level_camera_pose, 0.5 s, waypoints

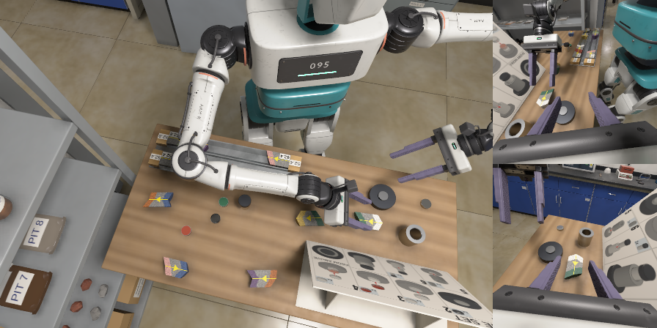R 334 949 243, 75 65 -9, -13 1 -99, 68. L 435 901 372, -76 64 -9, -12 0 99, 68. Base. Camera 1032, -2 92 39, 100 2 0
R584737311575565491487501401068 L609725343424564491488500599068 B500500500

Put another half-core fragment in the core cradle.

R589741309577562488484500401068
